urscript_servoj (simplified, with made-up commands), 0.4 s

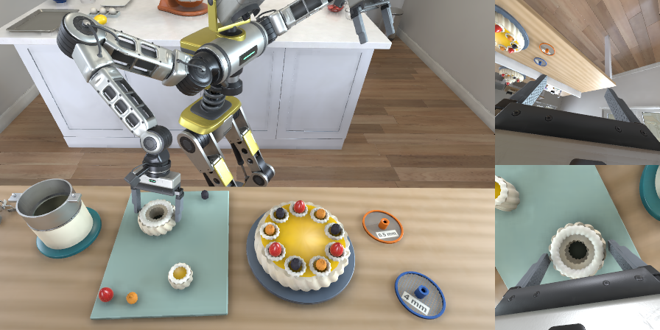R joints 42 137 -82 135 -113 44 91, 151 -545 45, 11 -36 -93, -95 -30 1, 110. L joints 125 38 -81 96 -82 85 -142, 481 105 385, 56 -26 -79, 42 91 0, 110. Torso joints 372. Camera 599 -831 692, -36 62 -70, 86 51 1
right: servoj([0.7261, 2.3946, -1.4271, 2.3524, -1.9691, 0.7686, 1.5914])
right: rq_move(1)
left: servoj([2.1752, 0.6643, -1.4196, 1.6797, -1.4307, 1.4895, -2.4726])
left: rq_move(0)
set_torso([0.372])

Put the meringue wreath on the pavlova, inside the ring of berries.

right: servoj([0.7326, 2.3691, -1.4552, 2.3475, -2.0161, 0.7660, 1.6251])
